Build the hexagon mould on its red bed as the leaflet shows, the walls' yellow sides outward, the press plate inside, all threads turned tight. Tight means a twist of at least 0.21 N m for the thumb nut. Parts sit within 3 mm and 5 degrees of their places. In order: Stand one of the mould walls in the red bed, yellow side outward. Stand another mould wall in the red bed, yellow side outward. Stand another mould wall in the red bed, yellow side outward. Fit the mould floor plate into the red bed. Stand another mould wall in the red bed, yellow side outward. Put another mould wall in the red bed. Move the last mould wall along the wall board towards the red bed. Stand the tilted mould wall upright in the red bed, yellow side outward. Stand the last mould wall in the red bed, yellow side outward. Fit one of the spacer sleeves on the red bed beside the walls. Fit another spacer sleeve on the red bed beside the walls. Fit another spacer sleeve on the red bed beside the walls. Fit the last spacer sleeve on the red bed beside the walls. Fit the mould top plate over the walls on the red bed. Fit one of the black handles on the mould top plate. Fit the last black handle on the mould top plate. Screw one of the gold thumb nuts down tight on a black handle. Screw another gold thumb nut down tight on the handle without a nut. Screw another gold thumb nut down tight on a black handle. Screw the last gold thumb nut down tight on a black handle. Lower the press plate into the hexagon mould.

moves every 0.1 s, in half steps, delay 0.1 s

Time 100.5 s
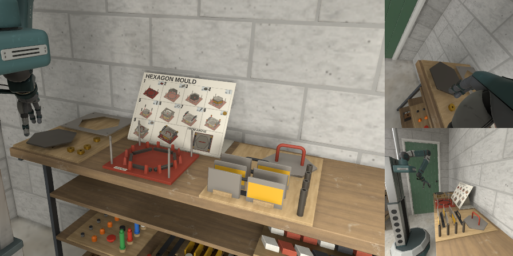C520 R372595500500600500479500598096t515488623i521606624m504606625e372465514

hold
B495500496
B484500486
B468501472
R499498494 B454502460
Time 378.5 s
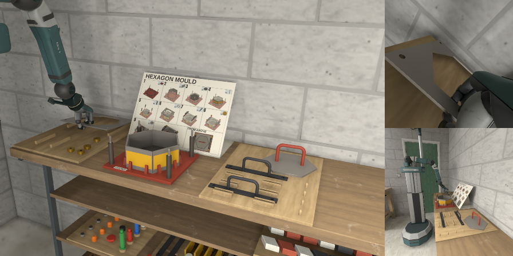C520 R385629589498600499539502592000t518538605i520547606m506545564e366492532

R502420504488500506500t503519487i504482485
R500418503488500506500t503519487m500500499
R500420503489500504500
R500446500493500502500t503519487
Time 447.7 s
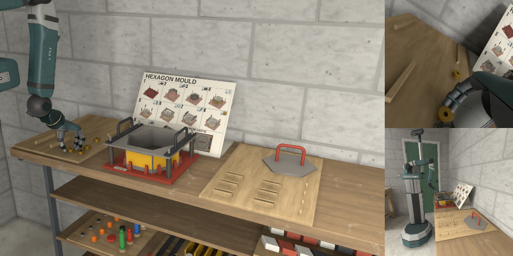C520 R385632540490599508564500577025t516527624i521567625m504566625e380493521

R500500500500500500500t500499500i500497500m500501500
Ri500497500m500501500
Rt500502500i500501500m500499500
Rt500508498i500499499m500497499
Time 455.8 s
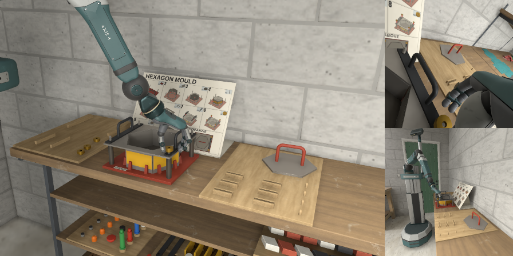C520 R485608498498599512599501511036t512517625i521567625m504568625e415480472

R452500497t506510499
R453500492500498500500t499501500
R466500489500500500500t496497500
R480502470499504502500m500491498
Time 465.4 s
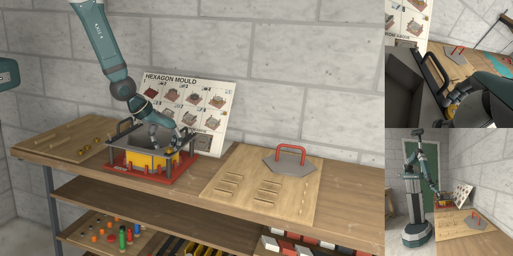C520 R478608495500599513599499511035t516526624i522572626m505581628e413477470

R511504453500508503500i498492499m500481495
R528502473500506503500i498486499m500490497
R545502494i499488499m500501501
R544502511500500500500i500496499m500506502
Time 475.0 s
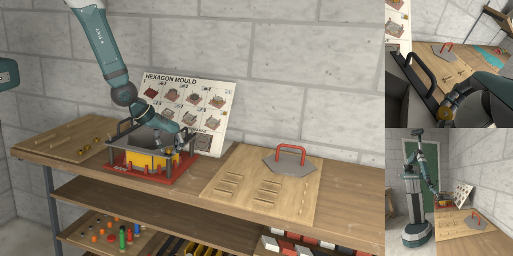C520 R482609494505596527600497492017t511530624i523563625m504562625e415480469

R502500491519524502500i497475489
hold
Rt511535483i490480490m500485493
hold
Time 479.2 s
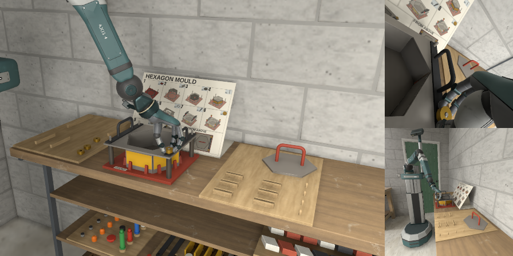C520 R482609495506599491591498541016t510530624i524559625m503562626e414479472

R505500486529542505500
R505500484532542504500t514538482m502481491
R503500482532542504500
R502502484532542504500t516538482i498474488m501482492
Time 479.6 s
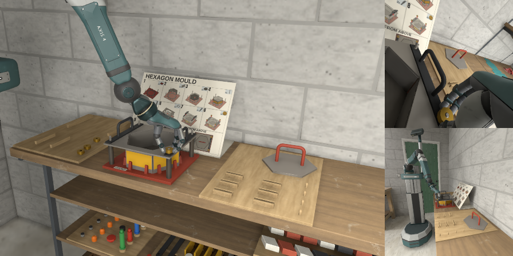C520 R482609495504599511599495514016t507530623i522561626m504562626e415480470

R501504486532540504500
R500504487532540504500t519538482
R500504487532538504500
R498504489520526503500t521538482i499472487
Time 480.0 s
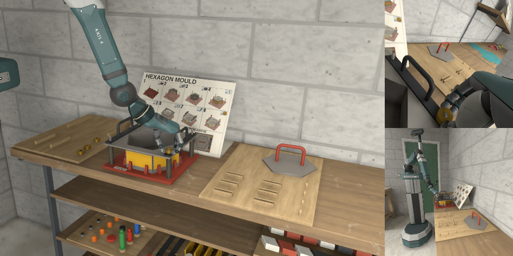C520 R482609494506595531599498487016t505531623i521562626m502561625e415480469

hold
Rt523538482m503484493
R500504493503504500500
Rt524538482i498471486
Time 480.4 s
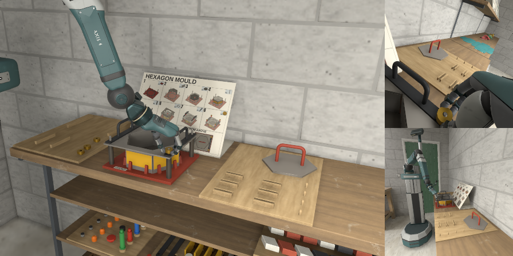C520 R482609494508593536598499480015t506531623i522562626m503561625e415481469

hold
Rt516530489i498477490m500488495
Rt507510498i498492498m500496499
Rt499499500i499501500m500501500
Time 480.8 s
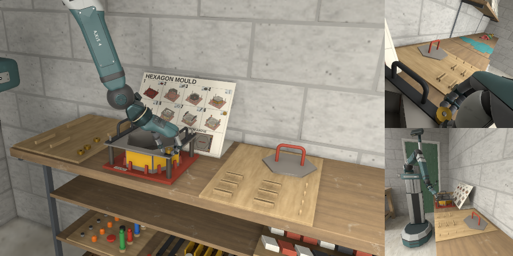C520 R482609493508593536598499479015t507531623i526561626m504561625e415481469

Rt499496500i497504500m500504500
R502502497502502501500t500495500i499505500m500505500
Rt505491501i499509499m500510500
Rt508493501i498507499m500507500
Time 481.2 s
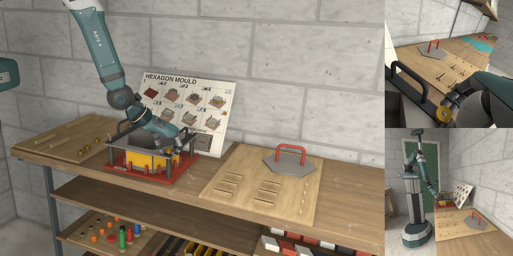C520 R482609493508593537598500478025t506527623i523567627m504566626e416481469

Rt507497501i498503499m500503500
R500500500498498499500
R500500503487486498500t502502500i500498500
R499498504477472497500
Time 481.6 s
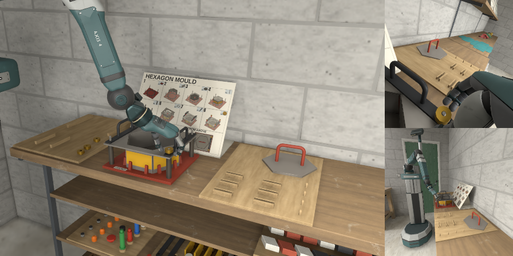C520 R483609493508593536598499480034t514522624i521572626m504571626e416481469

R501496506470464497500
R501498506468462496500
R501498506468460496500
R500500507470462497500
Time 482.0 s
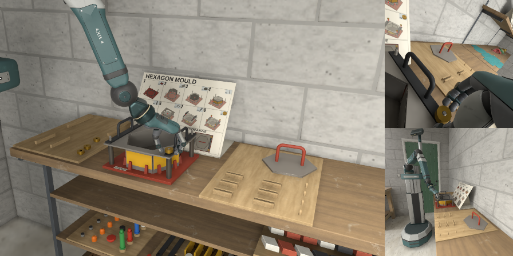C520 R483609493504598517600495505032t515523624i521570626m504570626e415480470

R500500507470462497500
R498500506471460495500
R498500506471460495500
R498500506472464497500
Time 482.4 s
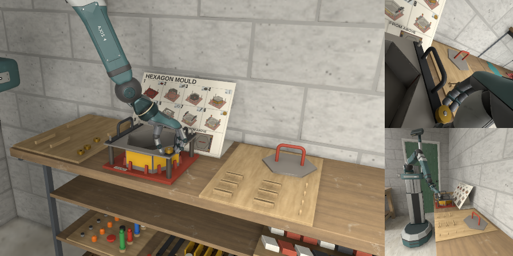C520 R482609494505600496594497534032t515523624i521570626m504570626e414480471

R499500504483476500500
hold
hold
R498502499500500500500
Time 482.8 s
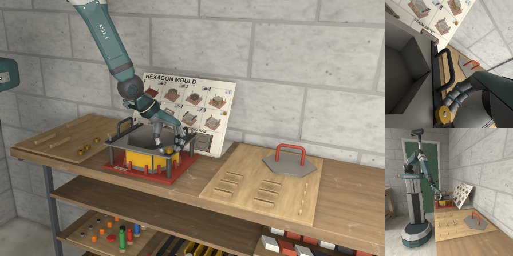C520 R482609494507599487588500547032t515523624i521570626m504570626e414479472

hold
Rt501504501i500494500m500494500
hold
Rt500505500i500493500m500494500
Rt500506500i500493500m500494500
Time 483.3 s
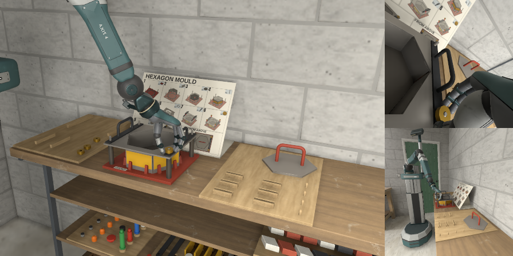C520 R482609494507599487588500547024t515527625i521566626m504565626e414479472

Rt500501500i500495500m500494500
Ri500498499m500494499
Rt501509498i500491498m500497499
Rt502525492i499482494m501494497
Rt504538484i499474490m501489495
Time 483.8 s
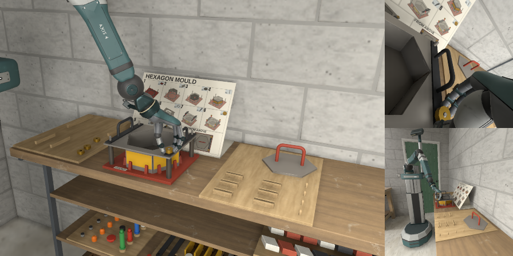C520 R483609494507599487588500547019t515528625i521563626m504560626e414479472

Rt505541480i498471487m501487493
R498504499502502501500
R501502498512516501500t506540481m501486493
R503502492522530504500
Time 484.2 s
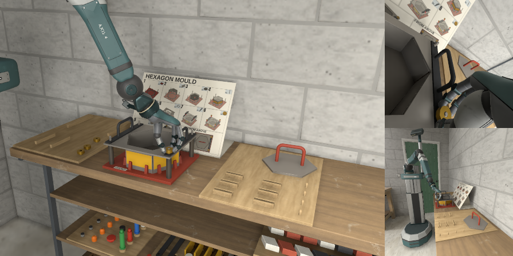C520 R482609495507599490590499543015t512530624i525560626m503561626e414479472

R504502491529538505500
R503502490529540505500
R504500488530540503500t513539481m501483492
R505502486532542504500
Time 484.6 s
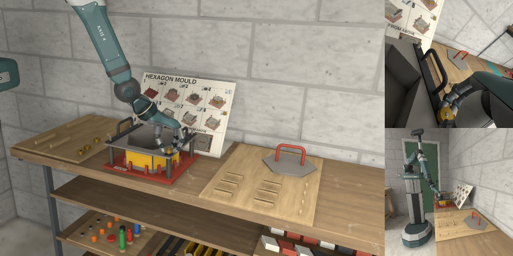C520 R482609495503600508598495518015t507532623i524559625m504563626e414480471

R505502484532542504500t517538481m501481491
R503502482532542504500
R503502482535542504500t521538482m502479491
R504502481532540504500
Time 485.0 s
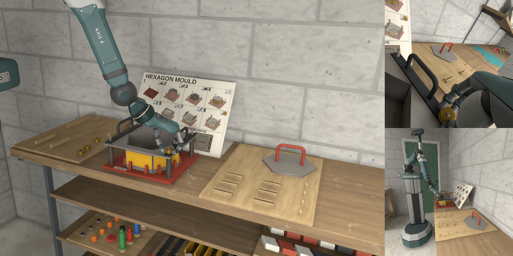C520 R482609495505596528600497490013t503534622i525558625m502565626e415480470

R504502481522528501500t525537482i495475487m503477490
R502502487
R502502497t522538481i495470485m503486493
hold
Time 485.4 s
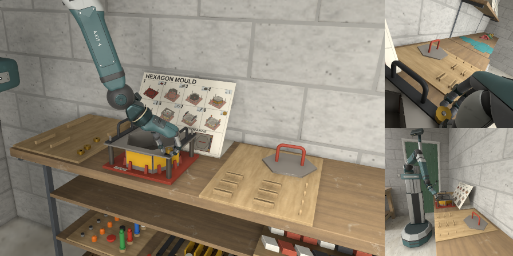C520 R482609493508593536598499479014t507532623i523562626m502559625e416481469

Rt516530488i497476490m502489495
Rt506511498i498492498m500496499
R503500500502502501500t499499500i498502500m498501500
Rt498497500i496504500m499504500
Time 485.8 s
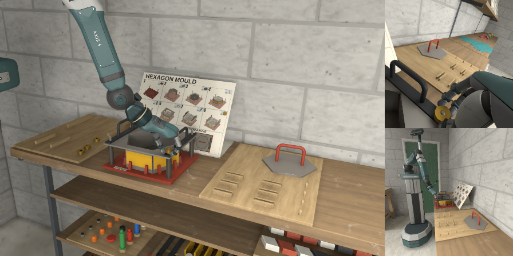C520 R482609493508593536598500479015t507531624i526563627m503560625e416481469

Rt500495500i499505500m499506500
Rt505488500i499511499m500513500
R501500498t508488500i497510499m501511500
Rt507494500i497505499m502506500
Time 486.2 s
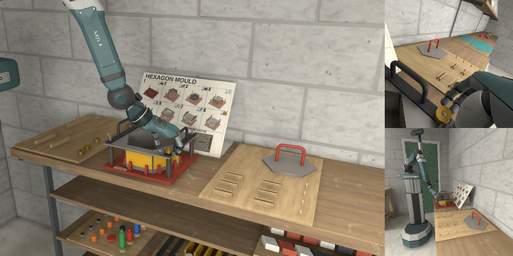C520 R482609493508593536598500479037t511521624i523573626m502571625e416481469

Rt504500500i498500499
Rt501502501i499498500
R500496500t501502501
R500484500
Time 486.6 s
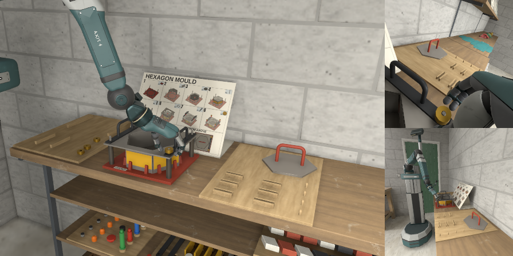C520 R483609493508593536598500478037t515520624i521573625m504573625e416481469

R498466499
R497446500
R492434504
R479438511498494499500
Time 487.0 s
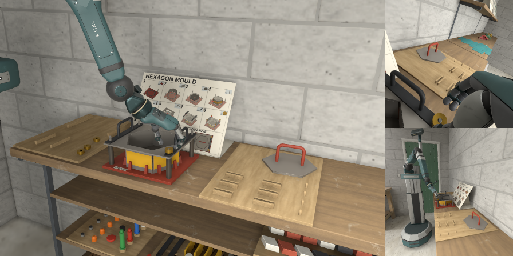C520 R482599493508593537598500479036t515521625i521573626m504572625e412472468

R463450519496490499500
R441468531494486501500
R423484542494480501500
R411494548493478500500
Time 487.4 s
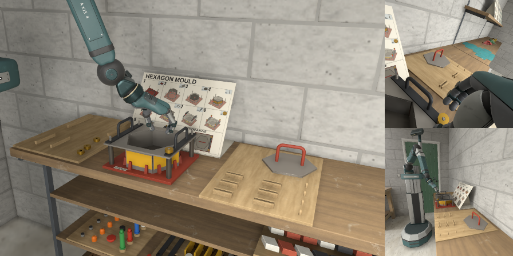C520 R471592499505594534599499488036t515521625i521573626m504572625e405464470

R407498550493476500500
R405500549493476500500
R404502550494474501500
R406500552494476501500
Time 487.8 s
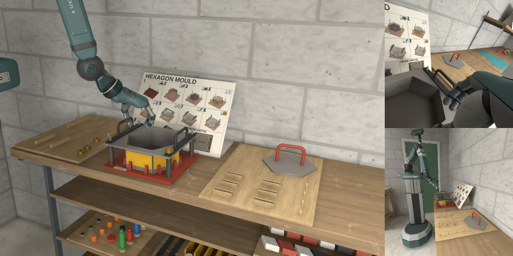C520 R452592508501595530600498505036t515521625i521572626m504572625e399459476

R406500552497476500500
R407500550497476500500
R407500550497474500500
R410500550497474500500
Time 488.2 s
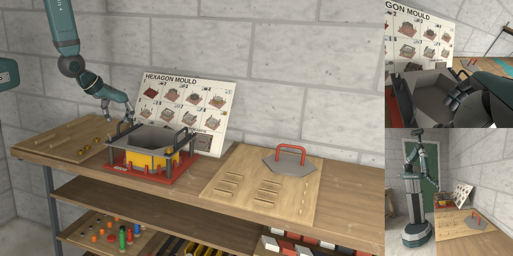C520 R433592517496596527597498523036t515521625i521572626m504572625e393456484

R408502548499474502500
R408502548499476502500
R408500548499476502500
R410500550499474502500
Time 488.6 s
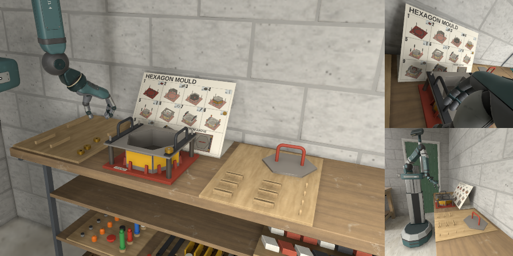C520 R415592526491597524592498539036t515521625i521572626m504572625e386455491

R412504546499476502500
R423514542500480503500
R437528533500484503500
R457540523500488503500
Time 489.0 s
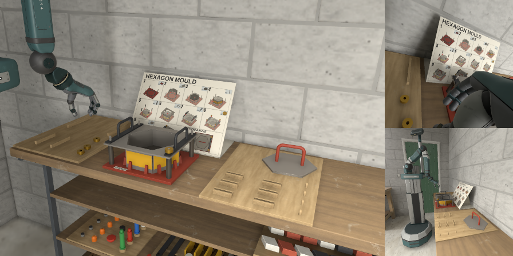C520 R400595534487597522585500553036t515521625i521572626m504572625e380457499

R474550515500492500500
R487554508
R493556502
R497556500
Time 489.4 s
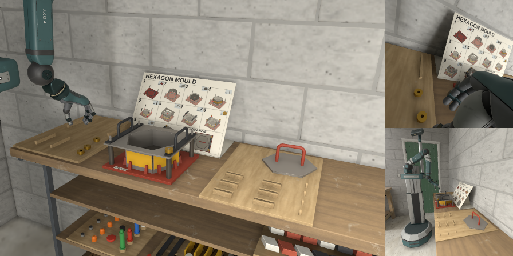C520 R396605536486597521583500556036t515521625i521572626m504572625e383467507

R500556500
R500556500
R500554500
R500548500
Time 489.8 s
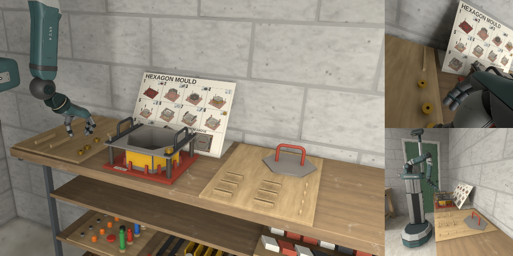C520 R396617536486597521583500556036t515521625i521572626m504572625e386479512

R501536498
R500520497
hold
hold
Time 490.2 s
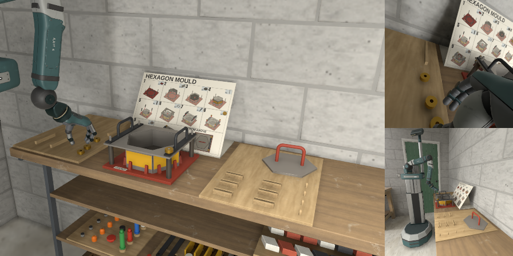C520 R396622536486597522583500556036t515521625i521572626m504572625e388485513

hold
R500512500
R501524498
R501530498
R501528498
